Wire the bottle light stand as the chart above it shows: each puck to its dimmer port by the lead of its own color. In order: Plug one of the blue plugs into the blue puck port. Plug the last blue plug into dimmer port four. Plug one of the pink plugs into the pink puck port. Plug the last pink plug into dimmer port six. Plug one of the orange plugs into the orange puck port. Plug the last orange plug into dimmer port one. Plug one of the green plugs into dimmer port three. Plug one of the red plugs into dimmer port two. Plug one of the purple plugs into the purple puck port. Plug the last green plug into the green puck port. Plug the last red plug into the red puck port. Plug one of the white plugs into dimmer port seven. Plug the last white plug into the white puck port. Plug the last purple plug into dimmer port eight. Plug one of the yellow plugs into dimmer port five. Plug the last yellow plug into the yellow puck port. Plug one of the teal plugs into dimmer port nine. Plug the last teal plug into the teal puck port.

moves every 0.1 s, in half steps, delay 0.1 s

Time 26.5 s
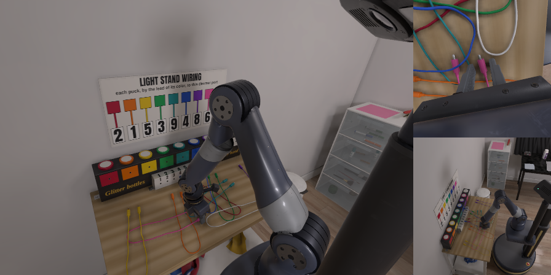C529 R502680399516598513563500422030e518545370

hold
hold
hold
hold
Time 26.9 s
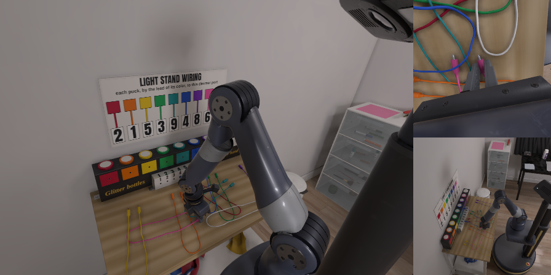C529 R502681399516598513563500422012e518545370

hold
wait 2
R502482498
R504462497500498500500
R511442508500492502500
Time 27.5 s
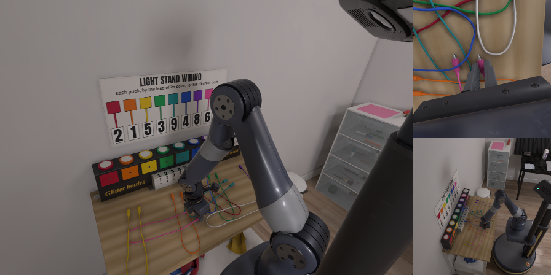C529 R502678399516598513563500423011e519544370

R522430525500484500500
R535436556500474500500
R543450585500464500500
R548466602500458500500
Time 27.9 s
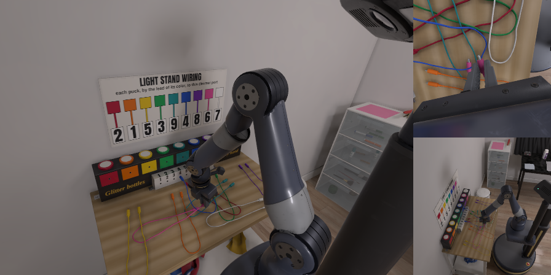C529 R508664408513598515575500434011e530536365

R550474608502452500500
R548478608502448500500
R548478606502446500500
R548478608502444500500
